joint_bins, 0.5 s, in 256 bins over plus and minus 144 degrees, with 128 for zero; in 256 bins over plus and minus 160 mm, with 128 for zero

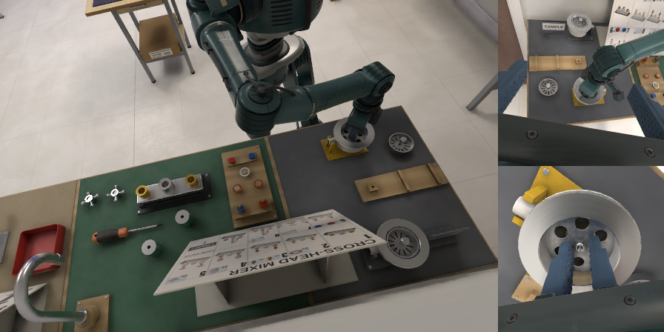R joints 86 15 -101 97 -96 80 -122, 412 -9 73, 1 -2 -100, -42 91 -2, 18. L joints 88 62 -33 140 -84 84 43, 342 147 434, 64 -51 -58, -62 -78 1, 110. Torso joints 444. Base. Camera 663 -465 763, -44 18 -88, 55 83 -11

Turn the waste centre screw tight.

128 128 128 128 128 128 131 18 128 128 128 128 128 128 128 255 128 128 128 128
